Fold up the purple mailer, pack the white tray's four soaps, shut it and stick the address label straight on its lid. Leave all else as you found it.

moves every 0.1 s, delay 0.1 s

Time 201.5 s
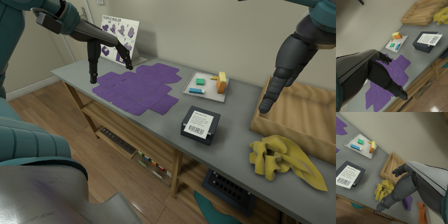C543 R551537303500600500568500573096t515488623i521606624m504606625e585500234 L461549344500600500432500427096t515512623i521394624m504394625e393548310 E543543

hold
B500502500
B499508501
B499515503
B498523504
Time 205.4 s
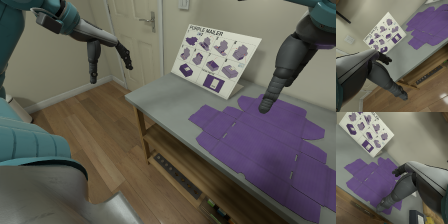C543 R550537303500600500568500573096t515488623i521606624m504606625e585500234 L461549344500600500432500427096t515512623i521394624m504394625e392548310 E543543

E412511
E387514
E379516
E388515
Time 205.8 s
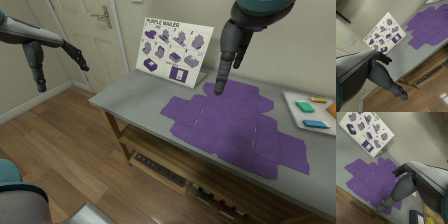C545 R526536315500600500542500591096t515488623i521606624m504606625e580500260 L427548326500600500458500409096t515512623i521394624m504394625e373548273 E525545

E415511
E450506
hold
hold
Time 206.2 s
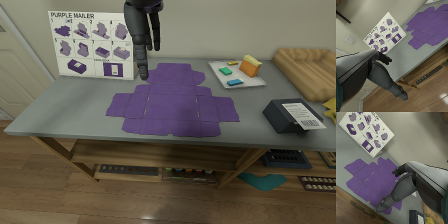C548 R490535318500600500502500600096t515488623i521606624m504606625e562499289 L396547289500600500498500400096t515512623i521394624m504394625e367547218 E502548

hold
hold
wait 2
R500499500 L500499500
R500494499e500495498 L500494499e499499504
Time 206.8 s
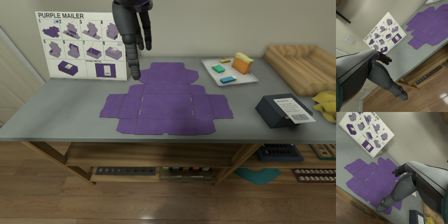C549 R488535318500600500500500600096t515488623i521606624m504606625e560498291 L394547286500600500500500400096t515512623i521394624m504394625e367546215 E500549

R500486498e500489496 L500486498e499495507
R500478498501500500500e499483494 L500479498501500500500e499488508
R500473498e499480492 L500474499e499482508
R500477500e499481493 L500477500e499481506
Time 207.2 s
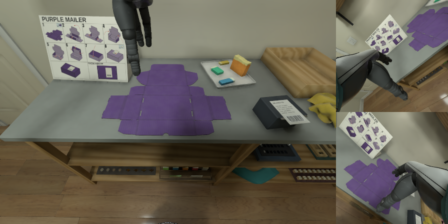C549 R488534320500600501500499600096t515488623i521606624m504606625e560500292 L394546288500600501500501400096t515512623i521394624m504394625e367550220 E500549

R500481500e499482494 L500480501e500482503
R500480500e499481494 L500480500e500480501
R500479500e499480494 L500479500e500479500
R500478501e499479494 L500478500e500478500
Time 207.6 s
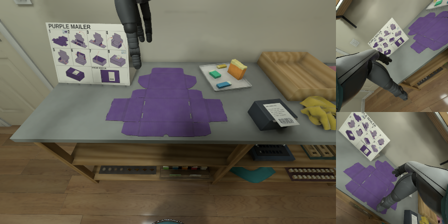C549 R488533324500600501500499600096t515488623i521606624m504606625e560500293 L394545292500600501500501400096t515512623i521394624m504394625e367550225 E500549

R500478501e499479493 L500478501e500477500
R500482501e499482495 L500481501e500480499
R500484501e500483496 L500483501e500482500
R500486502e500483496 L500486501500500500500e501485500
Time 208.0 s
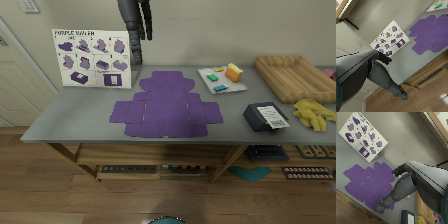C549 R488534328500600501500499600096t515488623i521606624m504606625e559501294 L394546296500600501500501400096t515512623i521394624m504394625e367550229 E500549

R500492501499500500500e500489498 L500492501e501492502
R500499501 Le501499503
hold
hold
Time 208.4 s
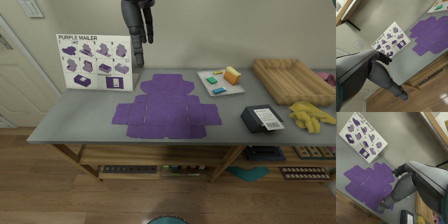C549 R488537330500600500500500600096t515488623i521606624m504606625e559502295 L394548299500600500500500400096t515512623i521394624m504394625e367551232 E500549

L500499500500500500500
hold
R500499500 L500500500
L498501502500499499500
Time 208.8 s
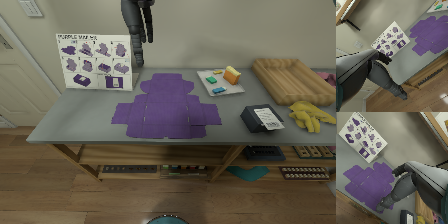C549 R488536330500600500500500600096t515488623i521606624m504606625e559502295 L394548299500600500500500400096t515512623i521394624m504394625e367551232 E500549

L492505506501497497500
L484510512502494494500e503518502
L477518519503491491500e506527505
L473527526503489489500e509534508
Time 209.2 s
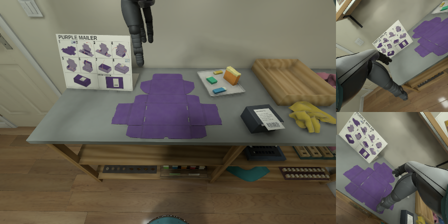C549 R488536330500600500500500600096t515488623i521606624m504606625e559502295 L390551303506600502507502400096t515512623i521394624m504394625e367555232 E500549

L471538532503488487500e513540512
L474550538501488487500e518544518
L482563544499488488500e524546525
L495572551497490490500e530546532
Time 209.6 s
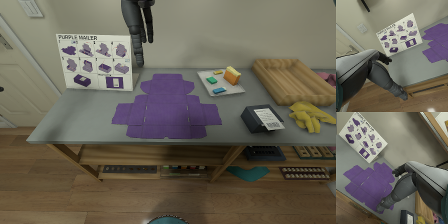C549 R488536330500600500500500600096t515488623i521606624m504606625e559502295 L379569317524597507524501403096t515512623i521394624m504394625e373570237 E500549

L512578556496494492500e537543539
L531578560494499496500e543537544
L550572561493503500500e548529548
L566562560494507505500e551521549
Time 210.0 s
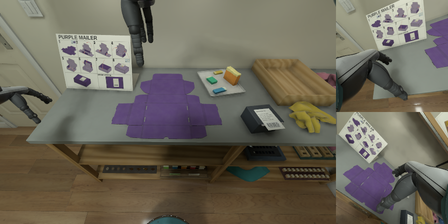C549 R488536330500600500500500600096t515488623i521606624m504606625e559501295 L387600340534594500529490405096t515512623i521394624m504394625e387587253 E500549

L575549556496510509500e552513547
L578535550498512512500e551505543
L576521543500513513500e547498538
L569510536502513514500e542494532
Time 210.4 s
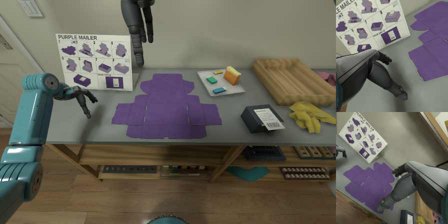C549 R488536330500600500500500600096t515488623i521606624m504606625e559501295 L417619362521597490516486402096t515512623i521394624m504394625e408593273 E500549

L558503528503512513500e536493525
L545499520503510511500
L531497513502506508500
L516498507502503504500
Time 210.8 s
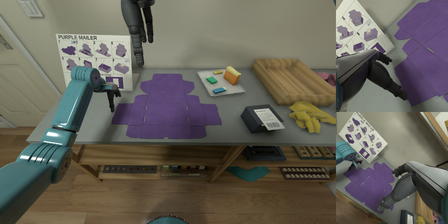C549 R488536330500600500500500600096t515488623i521606624m504606625e559501295 L438620373502599490502490401096t515512623i521394624m504394625e423590284 E500549

hold
hold
L500500500
hold
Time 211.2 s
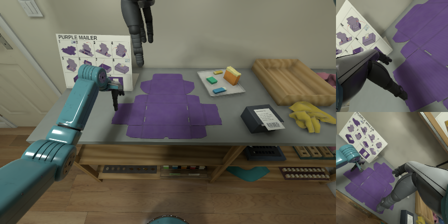C549 R488536330500600500500500600096t515488623i521606624m504606625e559502295 L441620374500600491501491400096t515512623i521394624m504394625e426589286 E500549

hold
R499501499500500501500
R496503497497500504500
R490506494493500508500
R484508491489500512500
R479509486485500517500e504513507
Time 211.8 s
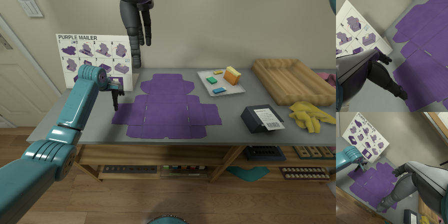C549 R485538329494600495500505600096t515488623i521606624m504606625e560503296 L441620374500600492501492400096t515512623i521394624m504394625e426589286 E500549

R474508482480501522500e506516508
R470505478475503526500e507522510
R468498476470505530500e507528512
R467489475465507533500e508532512
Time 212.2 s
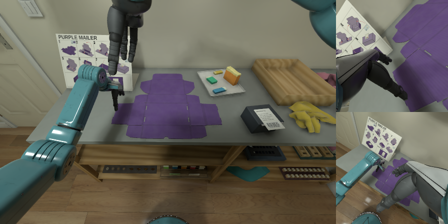C549 R474540320466589469496531595096t515488623i521606624m504606625e561510300 L441620374500600492501492400096t515512623i521394624m504394625e426589286 E500549

R469478477458509536500e510535511
R473466482452511538500
R479454492447513538500
R487448503444513538500e508546506
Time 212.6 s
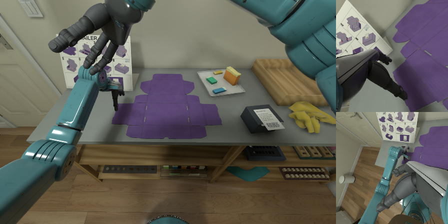C549 R459530310427532439479574564096t515488623i521606624m504606625e565525304 L441621374500600492501492400096t515512623i521394624m504394625e426589286 E500549

R497447514443512537500e508545503
R505451524444511535500e506545500
R511459532445510533500e503544498
R516470537447509531500e501542496
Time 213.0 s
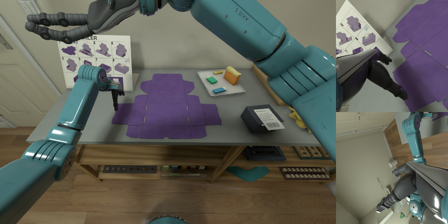C549 R456505315423448463442582504096t515488623i521606624m504606625e567543306 L441620374500600492501492400096t515512623i521394624m504394625e426589286 E500549

R520481542448508529500
R523493545449508527500
R526506547450508526500
R531518551449508525500
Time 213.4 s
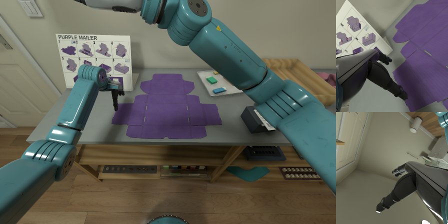C549 R465495335453416526414538465096t515488623i521606624m504606625e567559304 L441620374500600492501492400096t515512623i521394624m504394625e426589286 E500549

R536532556448509524500
R542546558448511524500
R548560558448514523500
R553572555448515523500
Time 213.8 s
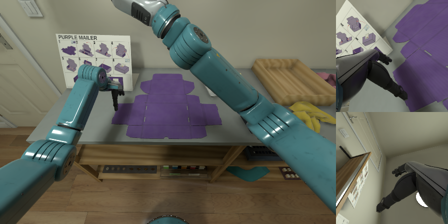C549 R481508360486448584406479472096t515488623i521606624m504606625e567573299 L441620374500600492501492400096t515512623i521394624m504394625e426589286 E500549

R559582549448517523500
R563588540449519524500e504523485
R565590528451520523500e506518486
R564589515453521523500e507515487
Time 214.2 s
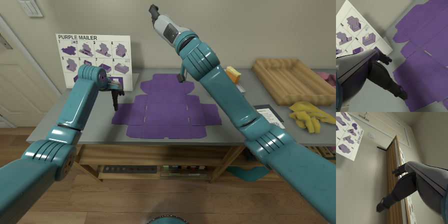C549 R506544381514521597419446523096t515488623i521606624m504606625e568584292 L441620374500600492501491400096t515512623i521394624m504394625e426589286 E500549

R560584502456522522500e507513488
R554576492460522521500e507511490
R548567485464522519500e507509491
R541557479468521517500e507507492
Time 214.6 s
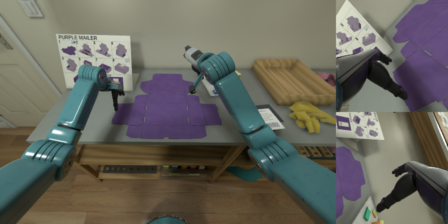C549 R532582382521579558452457576096t515488623i521606624m504606625e572590287 L441620374500600492501491400096t515512623i521394624m504394625e426589286 E500549

R534548476471519515500e507506493
R528539476475517513500e506505494
R522532478479514511500e505504495
R517524480483512508500e504503496
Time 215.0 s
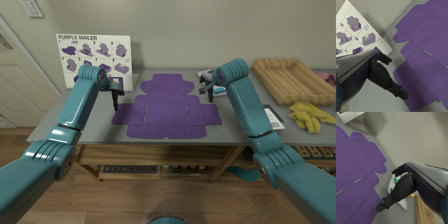C549 R546604371510598515483487598096t515488623i521606624m504606625e575593283 L441620374500600491501491400096t515512623i521394624m504394625e426589286 E500549

R513518483486510506500
R509512488490507504500
R505507493494504503500
hold
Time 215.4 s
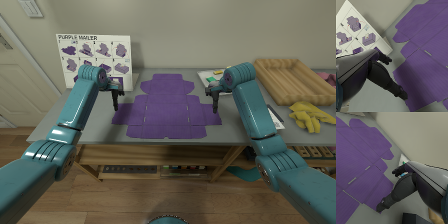C549 R552612363501600493498507600096t515488623i521606624m504606625e576594282 L441620374500600491501491400096t515512623i521394624m504394625e426589286 E500549

hold
hold
R505507512
R510514524
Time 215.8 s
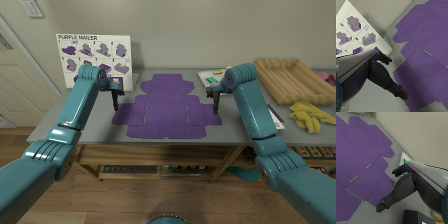C549 R552613362500600491500509600096t515488623i521606624m504606625e576595282 L441620374500600492501492400096t515512623i521394624m504394625e426589286 E500549

R512517530500500499500
R511516528
R507510518
R503504507
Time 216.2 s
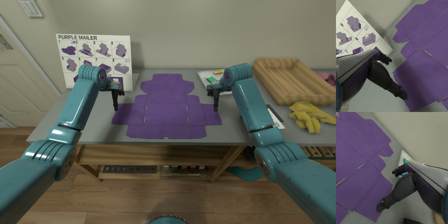C549 R557619373501600490500510600096t515488623i521606624m504606625e575590286 L441620374500600492501492400096t515512623i521394624m504394625e426589286 E500549

hold
hold
R502519507e504499500 L502518508500501500500
R504536512e504497502 L504535514
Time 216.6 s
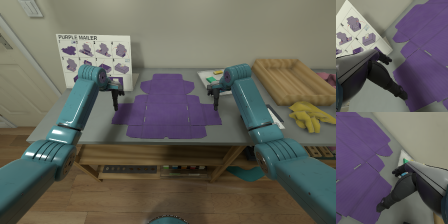C549 R557620374501600491500509600096t515488623i521606624m504606625e575589287 L441620374500600492501492400096t515512623i521394624m504394625e426589286 E500549

R504537509e501499500 L503536511499501501500
R501524502 L502525503
R500512498 L500513499
hold
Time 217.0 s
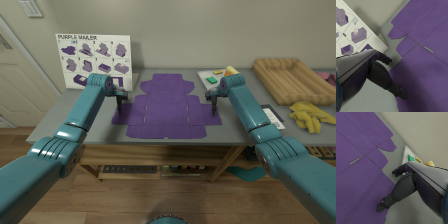C549 R558633377501600491500509600096t515488623i521606624m504606625e575588287 L442633377500600490500490400096t515512623i521394624m504394625e429588287 E500549

hold
hold
R500500493 L499501492
R500500485t500502501i500498501m500497500 L499501483
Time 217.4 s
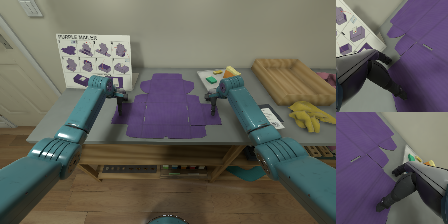C549 R559634377501600491500509600096t515488623i521606624m504606625e575589287 L442634377499600491500491400096t515512623i521394624m504394625e429589287 E500549

R500500477500501500500t500505501i500497501m500498500 L500500475
R500500473t500515504i500491503m500494501 L500500471500501499500
R500501471t500530504i499480504m500488501 L500501470
R500501470499501500500t501533503i499477504m500486501 L499501469499501500500
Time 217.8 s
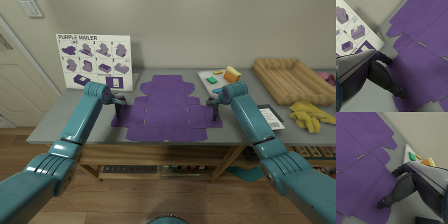C549 R558633367501600492500508600090t515497625i521601626m504603626e579595280 L442634367500600492499492400096t515512623i521394624m504393625e425596279 E500549

R500502470499501500500t501532499i499478502m500487500 L500500469
R500502470499501500500t501520496i500484499m500492499 L500501469
R501503469t501519492i500482495m500485497 L500501469499501500500m500502501
R500503470t499484498i501501496m500491499 L500501469
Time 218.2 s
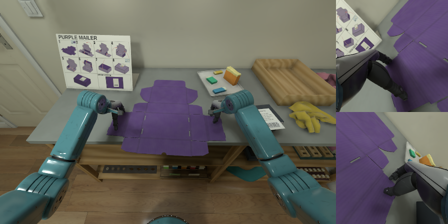C549 R558633355500600493502507600034t516533625i520576628m504588625e583601270 L442634354500600492498492400096t515512623i521394624m504392625e421602269 E500549

R500502475499501500500t499474500i501513496m500499500 L500501473
R500501481t499470502i501520499m500509501 L500502479
R500501489i501515500 L499502488m500503500
R500499496t500498500i500500501m500499500 L501500495
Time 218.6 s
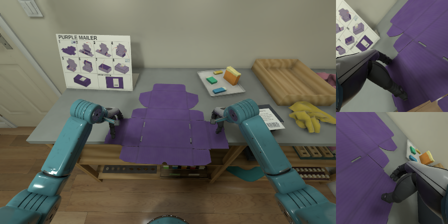C549 R559634345500600492503508600061t515510624i521586624m504586625e586605262 L442633344499600492497492400096t515512623i521394624m504392625e418606260 E500549

R500491504t500499500i500497501m500499501 L508490498499501500500
R500483511499500501500t500503500i500495501m500497501 L517480495
R500483514500501503500t500504500 L528482484501501500500m500499500
R501488514501503505500t500511499i500494500m500497499 L538493472502502500500
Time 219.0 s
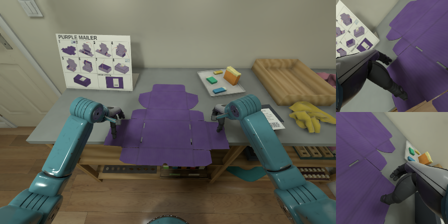C549 R558629347499600491503509600061t515509624i521585625m504585626e586604264 L446628341499600492496492400096t515512623i521394624m504395625e419606260 E500549

R501493515501504507500t500503500i500495500m500496500 L543500465502503499500
R500495516502504508500t500509499i499493499m500495499 L543500465502502499500
R500497516502504508500t500500501i500498500m500498500 L543500466502502500500
R500497516502504508500t500503500i500495500m500495500 L543500466502502500500
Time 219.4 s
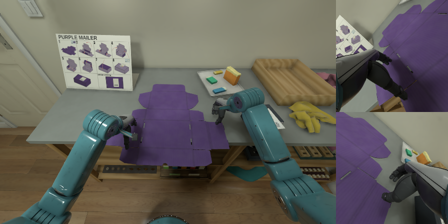C549 R558627354489599493507507599048t515517624i521579625m504581625e585602268 L464628328500600496493496400096t515512623i521394624m504394625e425611253 E500549

R501496515502504508500m500495500 L543500465502503500500e509504490
R500497515502504508500t500504500i500495500 L543500465e504501496
R500496515502504508500m500495500 L542501466501502500500e510503495
R501497515501504508500t500507499i500496499m500498499 L540500468502502499500e518505491
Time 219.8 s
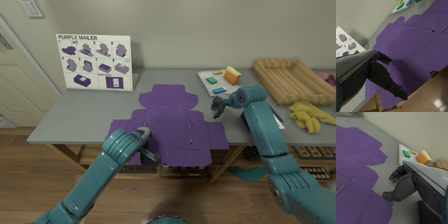C549 R558625360477597497512506599041t515519624i521574625m504576625e583601271 L482628313499600499490498400096t515512623i521394624m504394625e430613248 E500549

R501498515502504508500t500501500i500498500m500499500 L526500479501502499500
R500498515502505508500t500504500i500496500m500496500
R498499515502505508500
R498500514503505509500t500503500i500496500m500496500
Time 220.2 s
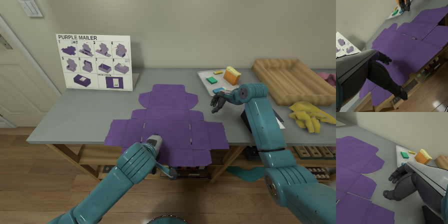C549 R558624367466594500518506598033t515523624i521571625m504572625e581600274 L491628306500600500488500401096t515512623i521394624m504394625e435614245 E500549

R499502513504506509500t500504500i500496500m500496500 L500500500
R498504513504506509500i500496500m500496500
R497505513504506510500t500504500i500496500m500496500
R496505512505507510500t500504500i500496500m500496500e498502498
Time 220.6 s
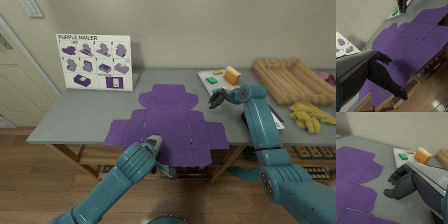C549 R556625373454588508525504597024t516527624i521566625m505567625e578600275 L491628306500600500488500401096t515512623i521394624m504394625e435614246 E500549

R496507511506507510500t499504500i500496500m500496500e499504495
R496509511506508510500t499504500i500496500m500496500e499504495
R495510511506508511500t500504500i500496500m500496500e500503496
R494509511506508511500t500504500i500496500m500496500e501502496
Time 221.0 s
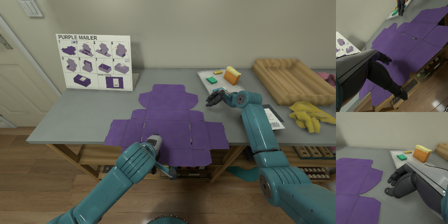C549 R554627378442579520535501594015t515532624i521561625m505562625e577601274 L491628306500600500488500401096t515512623i521394624m504394625e435614245 E500549

R495509510506508511500t500504500i500496500m500496500e497503497
R495509510506507510500t500504500i500496500m500496500e496503498
R497506506504504506500t500504500i500495500m500496500
R499502502t500504500i500495500m500496500
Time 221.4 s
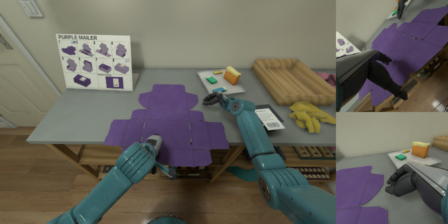C549 R551631383434568532544500590006t515537624i521557625m505558625e577602273 L491628306500600500488500401096t515512623i521394624m504394625e435614245 E500549

R500499500500501500500t500504500i500495500m500495500
R500500500t500504500i500496500m500495500
Rt500504499i500497499m500499500
Rt501515495i499490496m500496498
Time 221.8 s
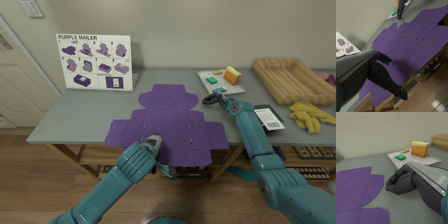C549 R551631383434567533545500589000t515540625i521552626m505552625e576602272 L491628306500600500488500401096t515512623i521394624m504394625e435614246 E500549

Rt503528487i498481491m500492495 L501507500
Rt503521491i498485494m500493497 L503518501
Rt502511495i499491496m500497499 L503523501
Rt502502499i501496499m500501501 L501519500
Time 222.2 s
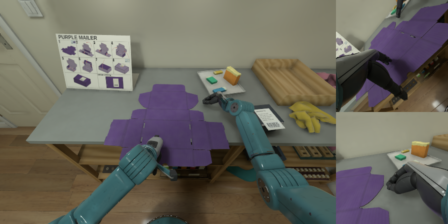C549 R551631383434567533545500589000t513545623i518552626m504550624e576602272 L492632306500600500488500401096t515512623i521394624m504394625e435615244 E500549

Rt502500499i504497499 L500512500
L499508499
Ri500498499
Lm500499501
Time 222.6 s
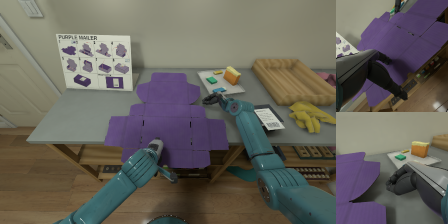C549 R551631383434567533545500589000t514542623i522551625m504551625e576602273 L492636307500600501488501401096t515512623i521394624m504394625e433615242 E500549

hold
hold
hold
hold
